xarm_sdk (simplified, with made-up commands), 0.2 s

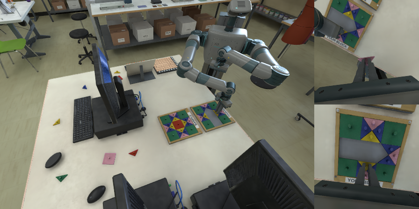R 545 100 27, 0 0 -100, -76 -65 0, 11. L 360 1 178, 0 0 -100, -20 -98 0, 11. Base. Camera 1395 -106 959, -61 -23 -76, -36 93 0
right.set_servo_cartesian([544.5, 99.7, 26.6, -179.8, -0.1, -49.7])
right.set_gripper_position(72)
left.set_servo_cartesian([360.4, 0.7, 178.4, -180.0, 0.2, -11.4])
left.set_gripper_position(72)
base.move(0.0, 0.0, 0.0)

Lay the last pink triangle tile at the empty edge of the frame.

right.set_servo_cartesian([544.0, 100.2, 25.6, -179.8, 0.1, -49.7])
right.set_gripper_position(172)
left.set_servo_cartesian([360.5, 0.9, 178.4, -179.9, 0.2, -11.4])
left.set_gripper_position(40)
base.move(0.0, 0.1, 0.0)
